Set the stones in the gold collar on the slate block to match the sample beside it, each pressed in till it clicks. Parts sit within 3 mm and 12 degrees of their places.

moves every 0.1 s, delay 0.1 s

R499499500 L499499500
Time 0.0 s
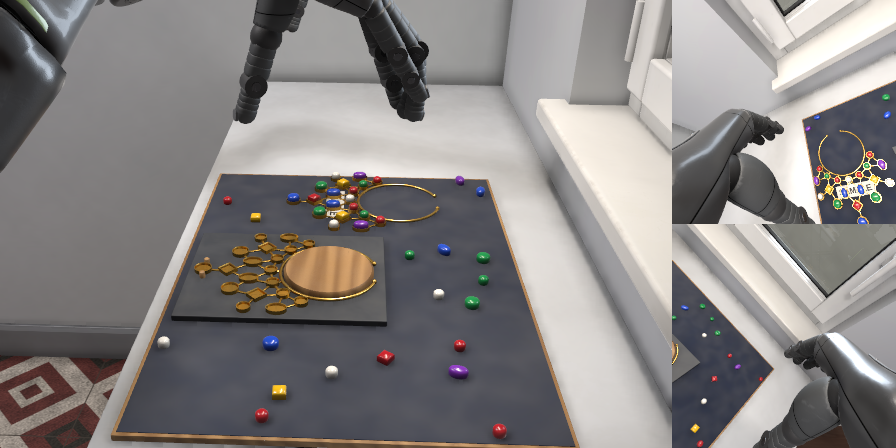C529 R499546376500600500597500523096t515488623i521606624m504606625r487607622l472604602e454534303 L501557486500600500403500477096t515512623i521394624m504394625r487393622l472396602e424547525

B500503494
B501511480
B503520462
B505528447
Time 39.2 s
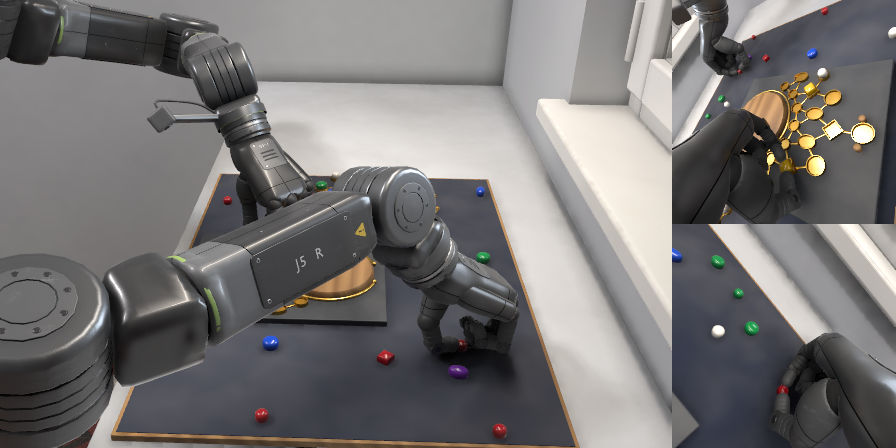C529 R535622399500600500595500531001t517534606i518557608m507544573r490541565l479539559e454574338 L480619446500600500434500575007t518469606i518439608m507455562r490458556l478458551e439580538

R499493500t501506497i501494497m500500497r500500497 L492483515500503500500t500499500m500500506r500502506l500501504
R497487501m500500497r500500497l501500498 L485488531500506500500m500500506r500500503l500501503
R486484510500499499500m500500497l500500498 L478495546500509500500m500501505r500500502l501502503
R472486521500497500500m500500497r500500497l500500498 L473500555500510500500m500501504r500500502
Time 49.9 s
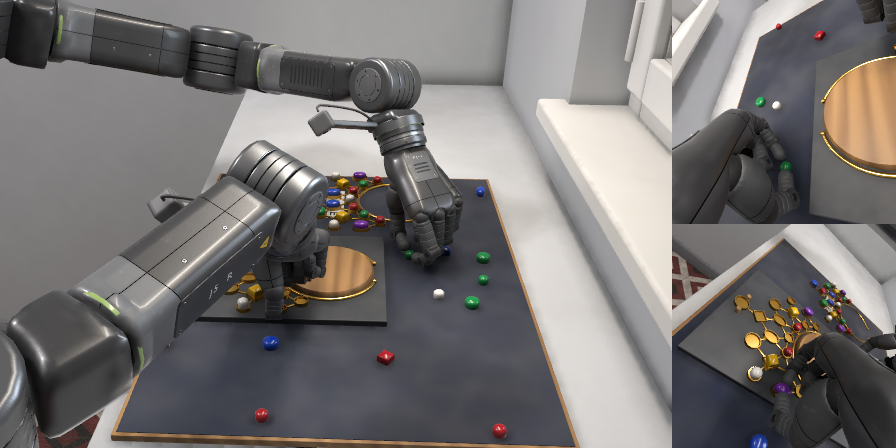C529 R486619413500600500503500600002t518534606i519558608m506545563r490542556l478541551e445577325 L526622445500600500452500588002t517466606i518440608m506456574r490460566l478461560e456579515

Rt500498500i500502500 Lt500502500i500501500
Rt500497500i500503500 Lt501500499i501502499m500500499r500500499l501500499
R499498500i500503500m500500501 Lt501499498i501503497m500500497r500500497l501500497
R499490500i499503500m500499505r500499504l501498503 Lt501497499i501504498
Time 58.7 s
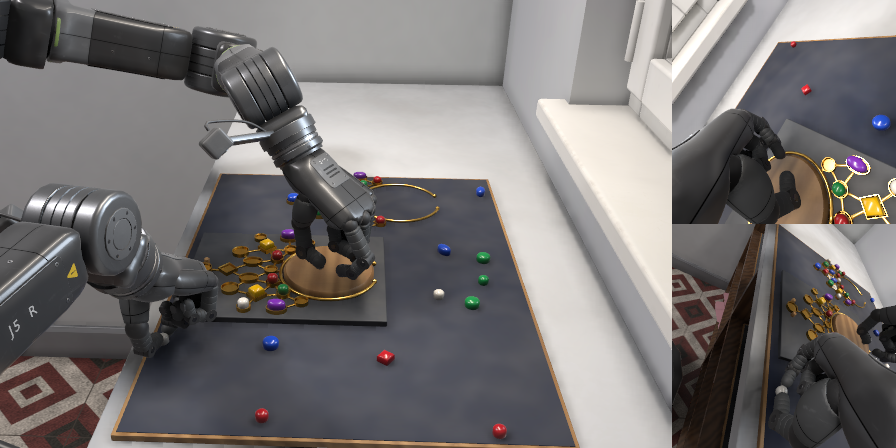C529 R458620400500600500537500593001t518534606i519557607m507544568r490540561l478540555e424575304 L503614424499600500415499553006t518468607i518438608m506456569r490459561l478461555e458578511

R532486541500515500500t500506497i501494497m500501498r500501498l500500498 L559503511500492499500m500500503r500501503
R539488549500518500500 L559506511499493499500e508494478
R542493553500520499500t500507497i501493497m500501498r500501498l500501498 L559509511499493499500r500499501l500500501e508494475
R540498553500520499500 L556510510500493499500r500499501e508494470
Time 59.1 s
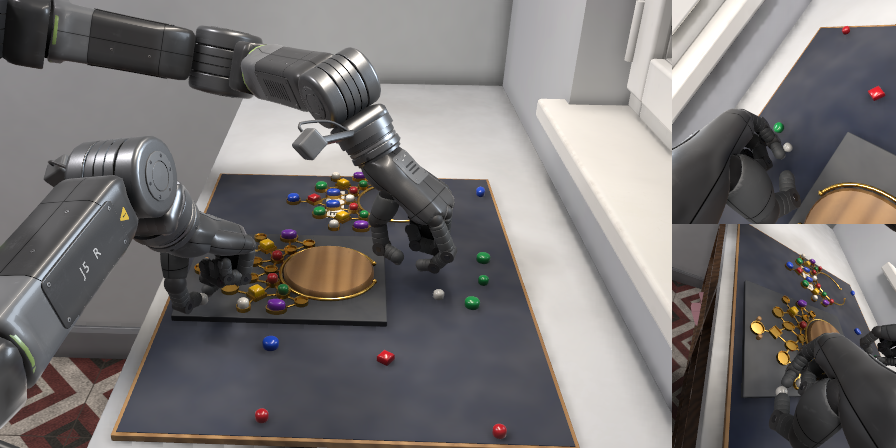C529 R468615413499600500552500585001t517534606i518557608m507544565r490542558l478541553e438577316 L526615428499600500411499545006t518468607i518437608m506456574r490461564l479462558e461576504

R533502544500516499500 L546510508500494499500r500499501l500499501e507496470
R525503533500512499500t501507497m500500499r499501499 L534507505500495499500r500499501
R513503517500507499500 L519503503500497498500
R504501507
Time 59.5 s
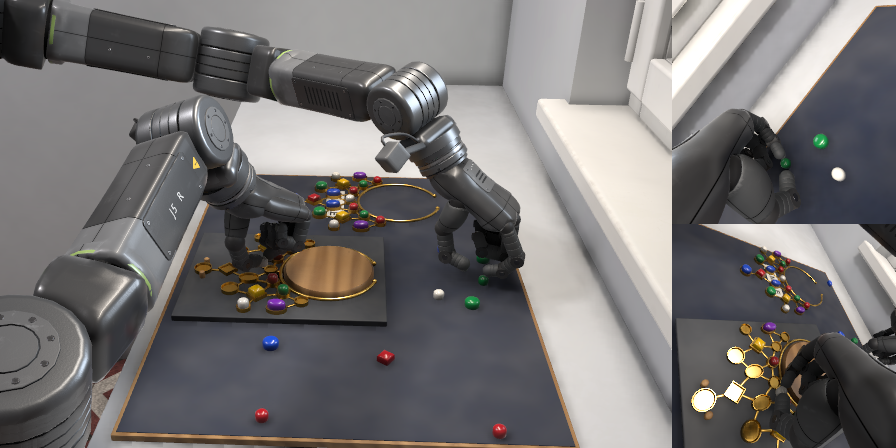C529 R482615430499600500570500572001t517534606i518556609m507545564r490542557l478542551e451580336 L544619431499600500408499538006t518468607i518437608m506456574r491460565l479461559e464574493

hold
hold
hold
R499505501 L499505500
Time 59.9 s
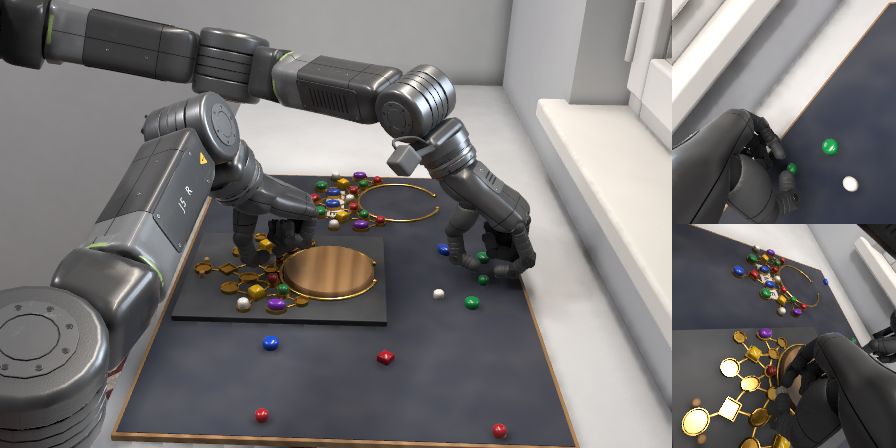C529 R483616432500600500572500570001t517534606i518556609m507545563r490543556l478542551e452580338 L546619432500600500407500537006t518468607i518437608m506456574r491459566l479461559e464574492

R499510502 L498509499
R499509502 L498508499
hold
L499499500
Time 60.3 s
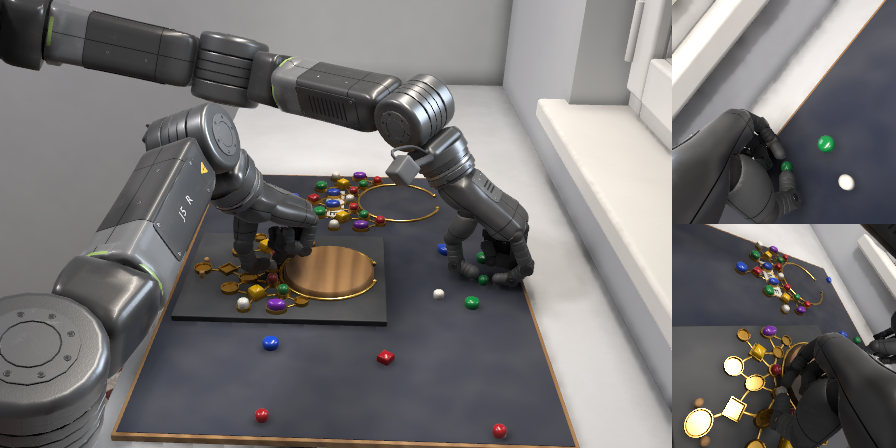C529 R483619433500600500572500570001t517534606i518556609m507545563r490543556l478542551e451582338 L546622431500600500407500537006t518468607i518437608m506456574r491459566l479461559e463575492

hold
hold
R499500500t501504498i501497498 L499500500t499495500i500505500
Rt500500499i500499500 L499501500
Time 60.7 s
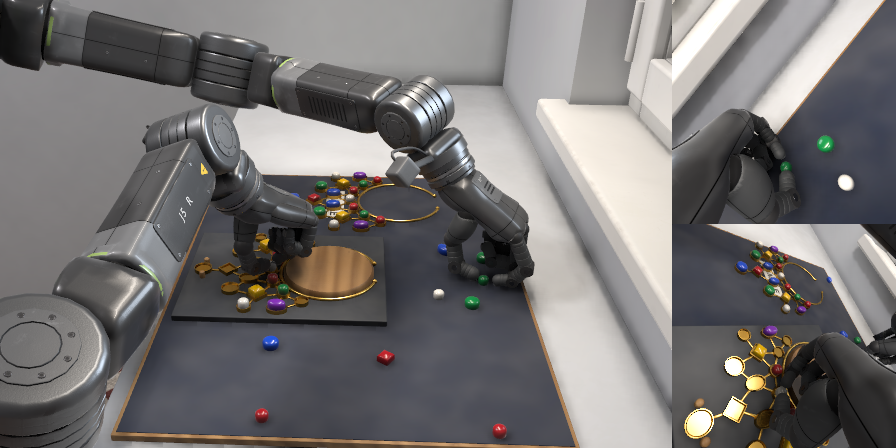C529 R483619433500600500572500570001t517534607i518556608m507545563r490543556l478542551e451582338 L546622431500600500407500537006t518468607i518437608m506456574r491459566l479461559e463575492

R499500500t500499500i500501500 Li500505500
Rt500498500i500502500 Lt500502499i500501499
Rt500497501i500503500 Lt501500498i501503498m500500499r500500499
R500498500t500497500i499503500 Lt501497497i501505497m500500497r499500497l500500497
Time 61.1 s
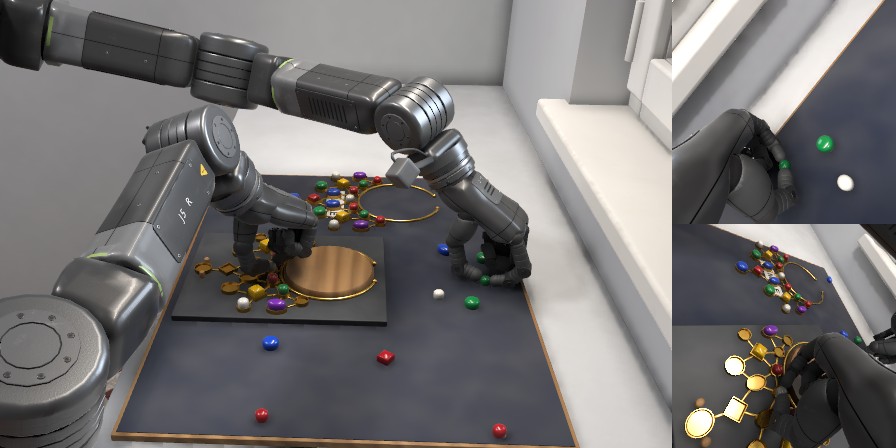C529 R483619433500600500572500570003t517533606i519557608m507545563r490543556l478542551e451582338 L546622431500600500407500537001t517465607i518441608m506456574r491459566l479461559e463576491

R499490500i499505500m500499504r500499502l501498502e503492500 Lt501495497
R499483498t500501500m500498507r501497504l500499503 L498497500t501494498i501505498m500500497r500500497l501500497
R499483485500503500500i500502499m500498507r500498506l501498505 L498492500m500500497r500500497l501499498
R500489468500507500500t500501500m500500506r500499504 L496486501500499500500m500500497l501499498
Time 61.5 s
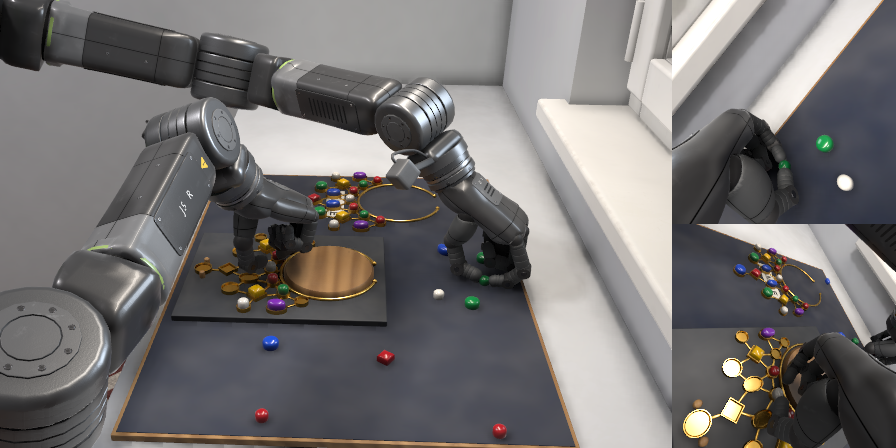C529 R483616433500600500572500570007t517531607i518562608m507544567r490541559l478540553e452580338 L546623431500600500407500537001t518465605i519442607m506456571r490460562l479461556e463576492

R501493452500511500500m500501504l500500502 L484485504500495500500i500506497m500500497r500500497l500500498
R501495444500512500500r500500502l500500502 L469486508500491500500m500500497l500500498
R501497440499513500500m500500502r500500502e469492456 L454489512500487500500m500500497r500499497l500500498
R500500440499513500500r500500502e466491458 L446489515500485500500
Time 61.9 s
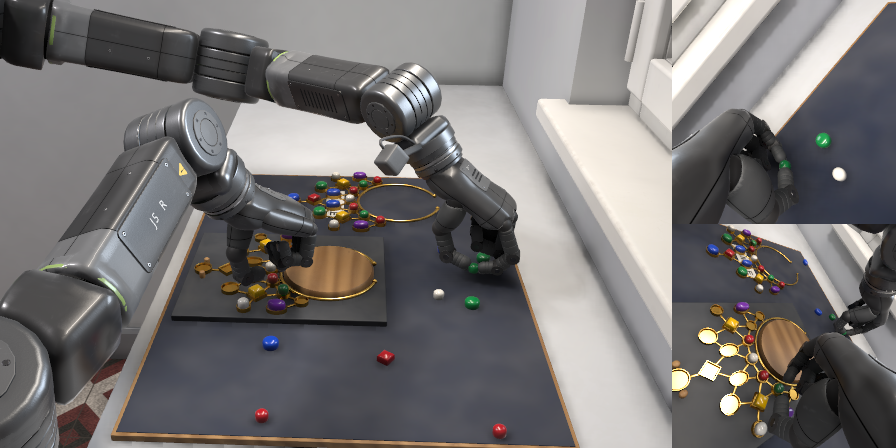C529 R484613417500600501580499561006t517531607i518563608m507544573r490540563l478540557e446578326 L541618432500600500405500532000t518465606i518442608m506456567r490460559l479460554e463575497

R501503441500513500500r500500502l500500501e463492460 L441491516500484500500i501506497m500499497l500499498
R501506441500513500500 L440493516500483501500
R501509440500513500500l501500501 L439496516500483501500r500499499e490505523
R501510442499512500500 L439499516500482501500e491505518
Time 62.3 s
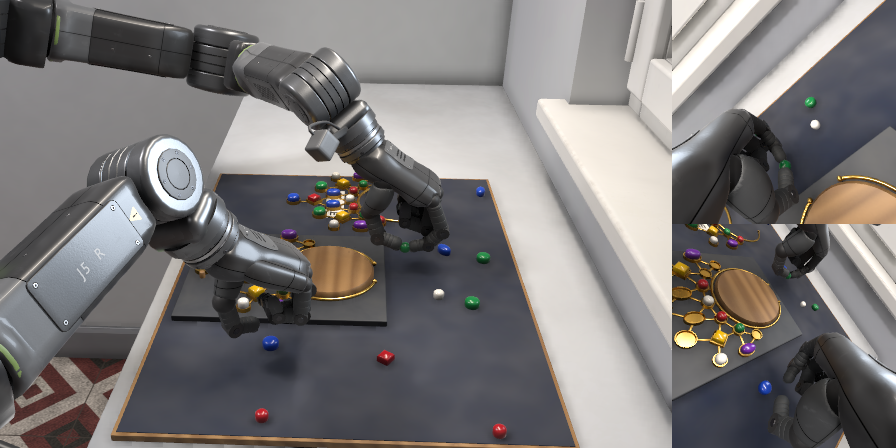C529 R485614394500600501589499546006t517532607i518563608m507543574r490540565l478539559e432575309 L520615438501600500401501511001t518465606i518442608m506455563r490459557l478459551e458578511

R500509452499510501500 L439502516501482501500
R501507464499508500500 L441504516501483501500
R500504481500505500500 L451505514500486501500
L463505511500489501500
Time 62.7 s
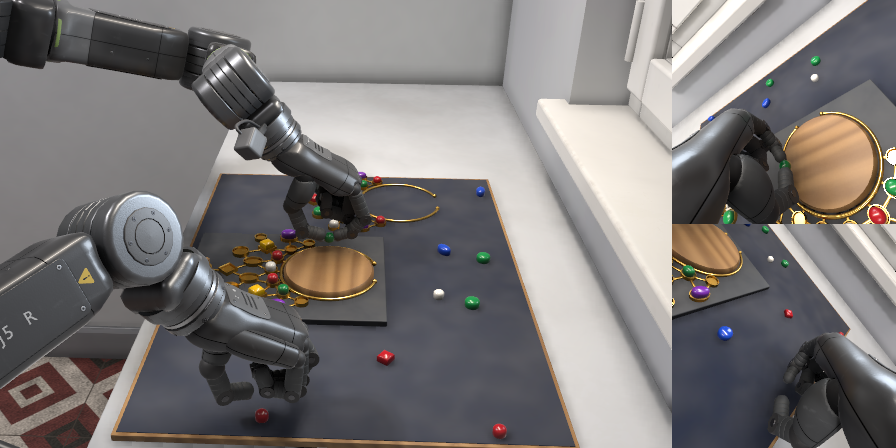C529 R485618374500600500594500533006t517532607i518563608m507543574r490540566l479539559e418573300 L497615443501600500401501488001t518465606i518442608m506455563r490458556l478459551e454581517

L479502506
L491500502
hold
hold
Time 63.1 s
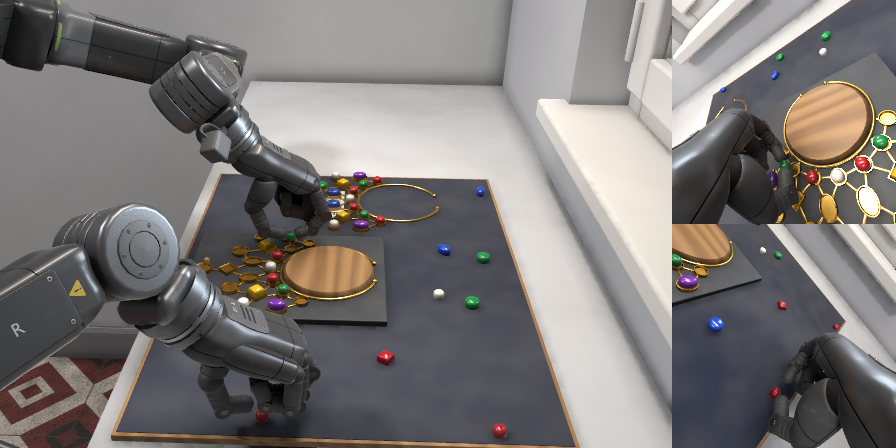C529 R485618372500600500595500531006t517532607i518563608m507543574r490540566l479539559e417572299 L487616446501600500402501479001t518465606i518442608m506455563r490458556l478459551e453584518

L499499501500500501500
hold
hold
hold
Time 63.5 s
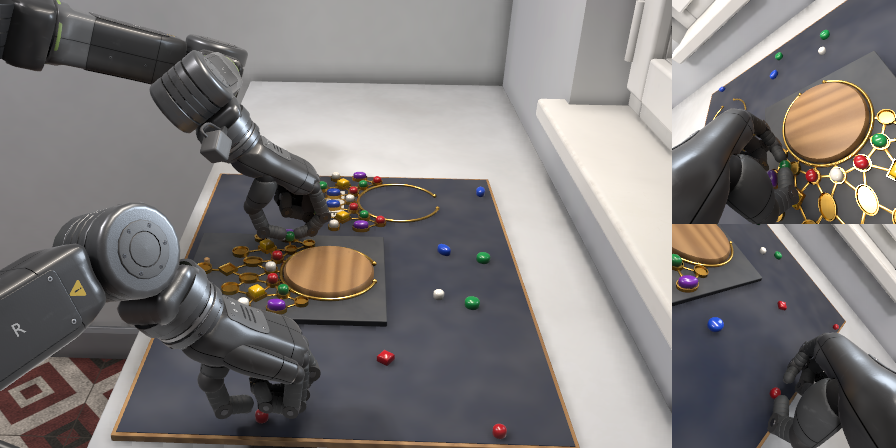C529 R485618372500600500595500531006t517532607i518563608m507543574r490540566l479539559e417572299 L487616446500600500402500479001t518465606i518442608m506455563r490458556l478459551e453584518

R499505501 L500505500
R499510502 L500509500
R499510502 L499509500e499501500
L499503500
hold
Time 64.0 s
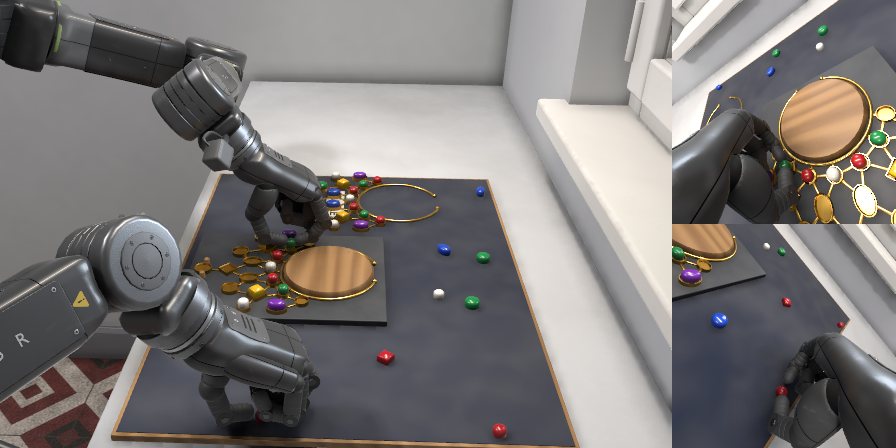C529 R485622373500600500595500531006t517532607i518563608m507543574r490540566l479539559e417574300 L487619446500600500402500479001t518465606i518442608m506455563r490458556l478459551e452585518

hold
R500499500t500503500i500497500 L499500501t500496498i501505497r500499499
R500500500t500505500i500495500 Lt500499499i500502499r500499500
Lt500501500i500499500r500501500
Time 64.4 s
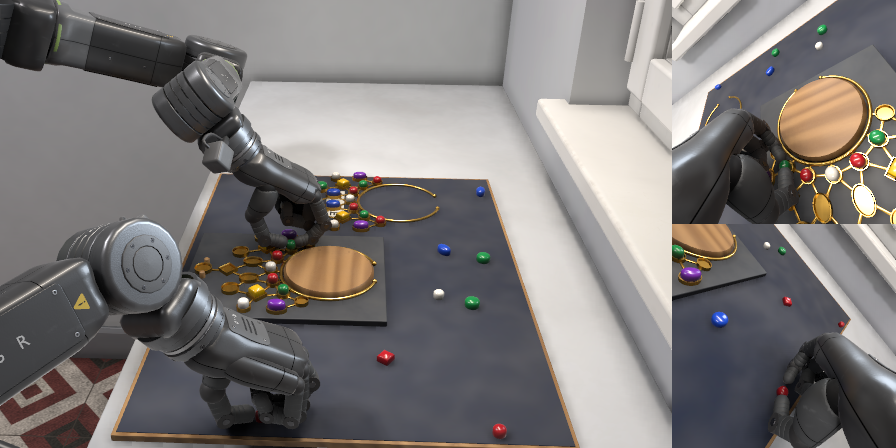C529 R485622373500600500595500531004t517533607i518561608m507543574r490540566l479539559e417574300 L487619446500600500402500479001t518465606i518442608m506455563r490457556l478459551e452584518

Ri500495500 L499500500t500501500r500501500
Rt500498499i500499499 Lt500502501i500498500
Rt501501498i501497498m500500498r500500499l500500499 L499498500t500503501i500497500
Rt501504497i501496497m500500497r500500497l500500497 L499491501
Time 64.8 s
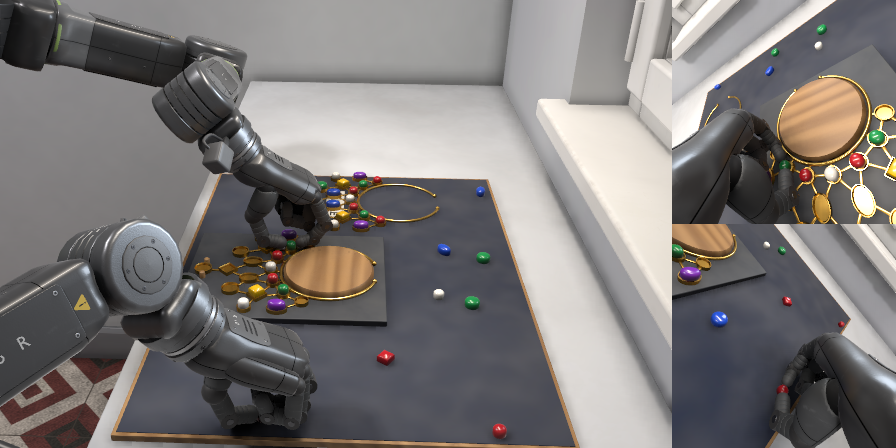C529 R485622373500600500595500531001t517534606i518558608m507543574r490540566l479539559e417574300 L487619445500600500402500479003t518466606i518440608m506455563r490458556l478459551e452584518

R499498501m500500497 L502484501t500503500
R499492501m500500497r500500497l501500497 L515483500500502499500t500501500i500499500m500501503r500501502l500501501
R500487503t500505498i500495498m500500497r500500497 L532489499500504499500m500501507r500501506l500501503
R502485514500502500500i501495498m500500497l500501498 L547493499500506500500m500502507
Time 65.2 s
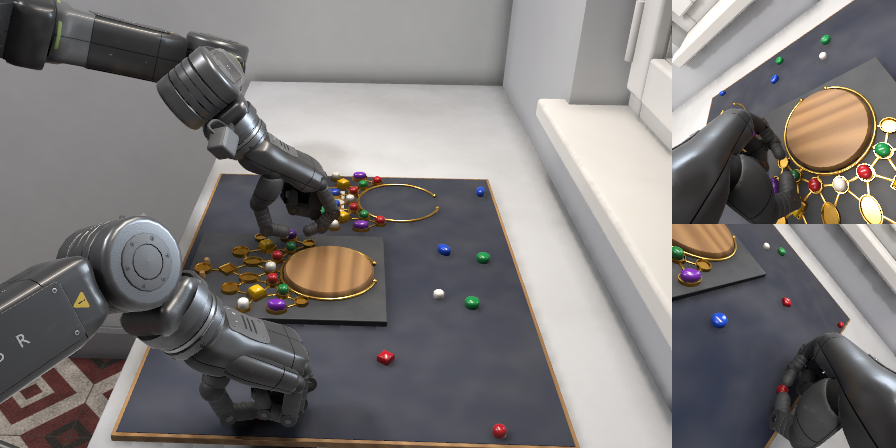C529 R485621373500600500595500531001t518535606i519558607m507543570r490540562l479540556e417574300 L490615445500600500402500480007t518469606i518438608m506456565r491459557l478460552e453582517

R504486528500505500500i501494498m500500497r500500497l500500498 L556495499500506500500m500500506l501501506e507488494
R506487542500507500500 L560497499500507500500m500500505r500500502e509488491
R507487550500509500500t501506497i501494497m500500497r500501497l500501498e548508536 L561500499500507499500r500500502l500500503e509490487
R508490554500510500500 L562502499499507499500l500500502e509493483
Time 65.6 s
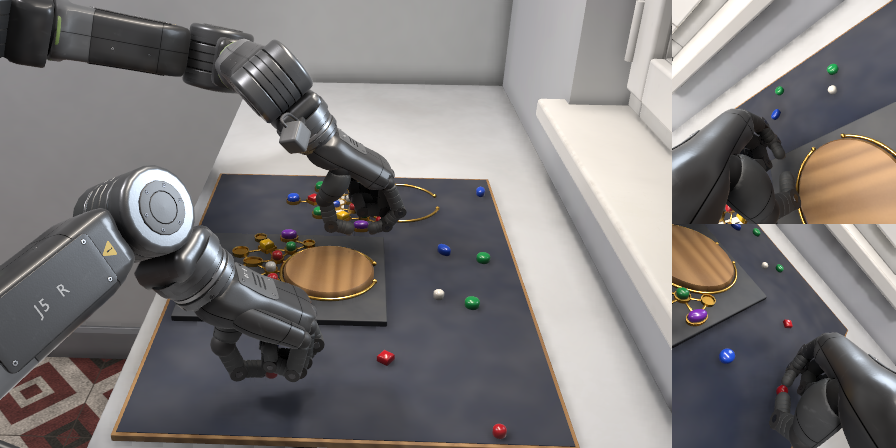C529 R487616384500600500597500525000t517535606i518557608m507543567r490540559l479540553e426575305 L512614445499600501401499489006t518469607i518438608m506457573r491459563l479461558e456578515

R509493555499510500500 L562504499499507499500r499500502e509494478
R508499555499510500500m500501498r500501499l500501499 L561508499499507499500e510495473
R507502553500510499500 L558510499500507498500r500500502
R506504544500508499500 L548509499500506498500
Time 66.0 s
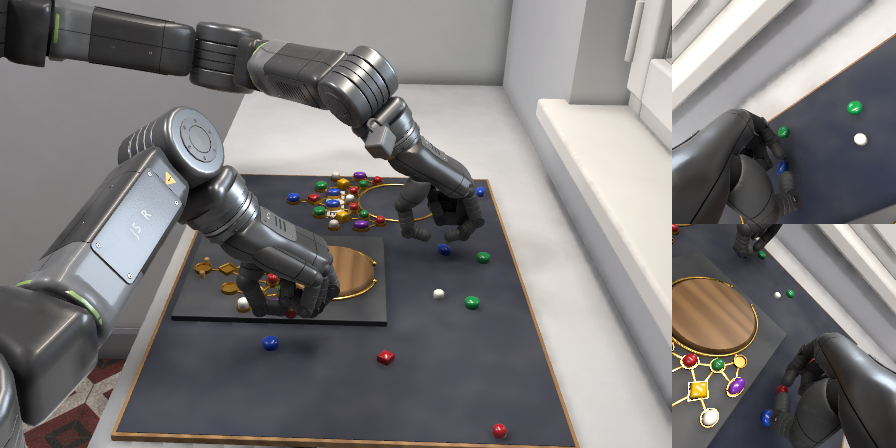C529 R490614405499600500599501511001t518535606i518557608m507544564r490541557l478542552e444578323 L536616444499600500400499498006t518469607i518438608m506457574r490459565l479461559e460575507

R504504532500506499500m500501499r500501499l500500499 L535507499500504498500
R502502518 L519503500
hold
L500499500500500499500
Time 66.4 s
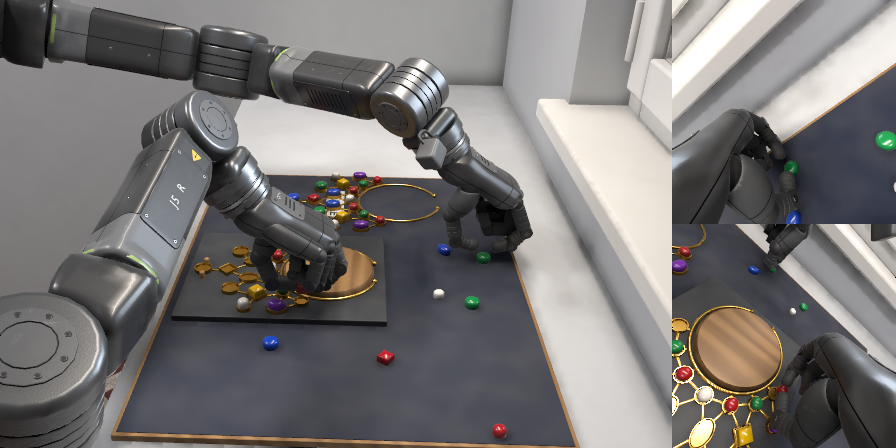C529 R492616416500600500600500504001t518535606i518557608m507545563r490542556l478542551e451581338 L548619445500600500400500503006t518469607i518438608m506457574r490459566l479461559e463574497

hold
hold
hold
R498504500 L500500500t499502500i499498500
R498508500 L500502500
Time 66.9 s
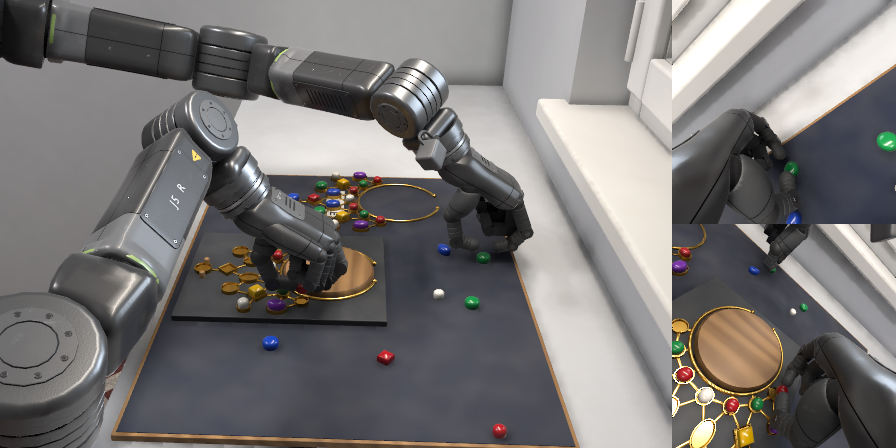C529 R492616416500600500600500504001t518535606i518557608m507545563r490542556l478542551e451581338 L548619444500600500400500503006t518469607i518438608m506457574r490459566l479461559e463574497

R498508500 L500506500t500502500
L499508500
hold
hold
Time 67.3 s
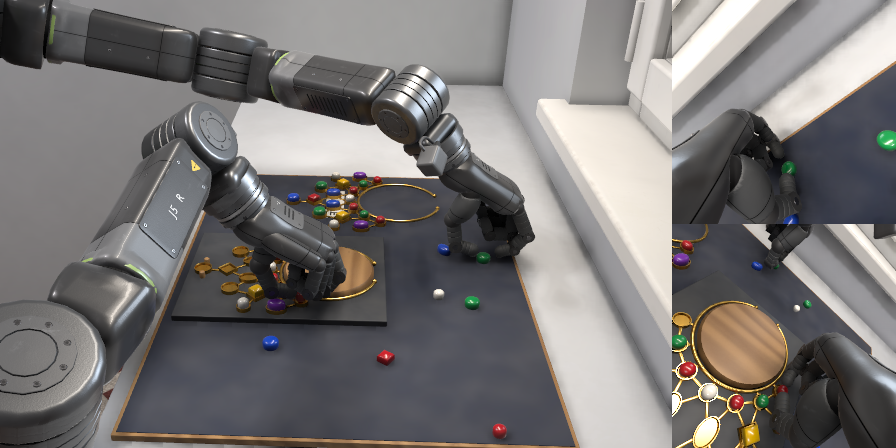C529 R492619416500600500600500504001t518535606i518557608m507545563r490542556l478542551e451583338 L549621444500600500400500503010t517471607i517436608m506457574r490459566l479461559e463575496

L499499500
hold
hold
Rt500503499i500497498 L498500499t500495500i501505500
R499500500t500501500i500499500 L498501499
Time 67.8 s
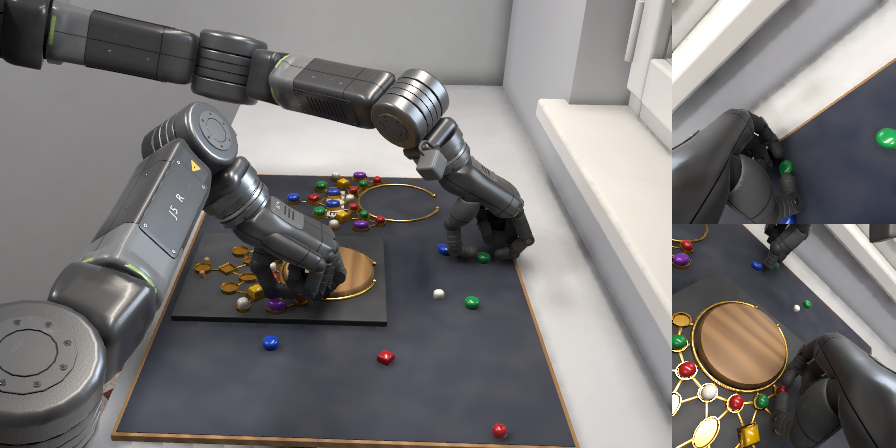C529 R492619416500600500600500504001t518535606i518557608m507545563r490542556l478542551e451583338 L549622444500600500400500503010t518471607i517436608m506457574r490459566l479461559e463576496

Rt500499500i500501500 Li501506500
Rt500498500i500502500 Lt500502499i500501499
Rt500497501i500503500 Lt500500499i500503498m500500499r500500499
R500498500t500496500i499503500 Lt501497498i501505497m500500497r500500497l500500497
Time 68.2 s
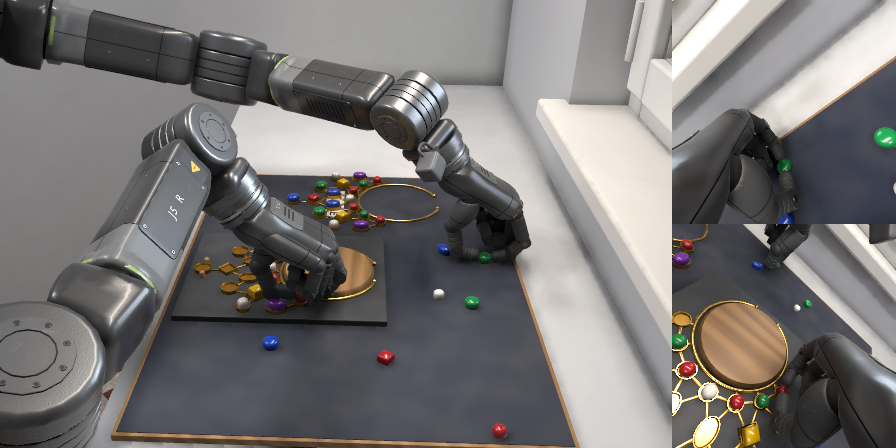C529 R492619416500600500600500504003t517534606i518559608m507545563r490542556l478542551e451583338 L548622444500600500400500503005t517469606i518440608m506457574r490459566l479461559e463576496

R500490500t500498500i499503500m500499505r500500503l501499504 Lt501494498l501500497
R498483497500499500500m500499506r500499504l500499503 L498498501m500500497r500500497
R491487481500491500500m500500506r500498507l501498506 L499492501t501494498i501506498m500500497r500500497l501499498
R484498463500483500500m499500506l500499503e473492451 L496487500500501500500m500500497l501500498
